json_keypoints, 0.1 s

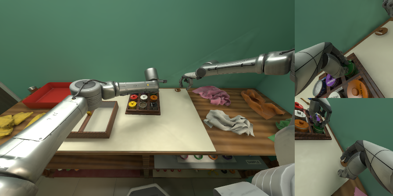R 718 -402 113, 2 2 -100, 88 47 3, 35, tips 14 25 134, 25 76 136, 7 76 136, -11 44 71. L 757 -164 84, 6 -2 -100, -97 23 -6, 5, tips 17 -40 133, 26 -60 135, 6 -62 135, -11 -47 60. Base. Camera 134 -14 566, 74 -12 -67, -16 -99 0
{"right": {"points": [715.5, -404.0, 232.8, 694.2, -414.9, 112.1, 742.5, -389.0, 113.7], "thumb": [14.3, 24.8, 134.0], "index": [25.5, 75.9, 135.7], "middle": [6.7, 75.9, 135.6], "ring": [-10.7, 43.5, 71.2]}, "left": {"points": [749.7, -160.7, 203.8, 744.5, -160.7, 83.3, 768.6, -166.4, 84.8], "thumb": [17.0, -40.2, 132.7], "index": [26.3, -60.3, 135.0], "middle": [6.3, -61.9, 134.6], "ring": [-10.8, -47.0, 60.3]}, "base": [0.0, 0.0, 0.000]}

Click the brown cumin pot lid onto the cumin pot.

{"right": {"points": [754.8, -406.2, 212.7, 738.0, -419.5, 91.6, 780.9, -387.0, 94.0], "thumb": [14.4, 26.0, 134.1], "index": [25.5, 75.7, 135.8], "ring": [-10.7, 43.5, 71.3]}, "left": {"points": [750.1, -161.0, 188.6, 747.2, -161.0, 68.3, 766.6, -165.6, 69.4], "thumb": [17.9, -53.6, 128.5], "index": [24.4, -52.8, 132.2], "middle": [6.2, -55.3, 131.5], "ring": [-10.8, -46.3, 60.4]}, "base": [0.0, -0.1, 0.000]}
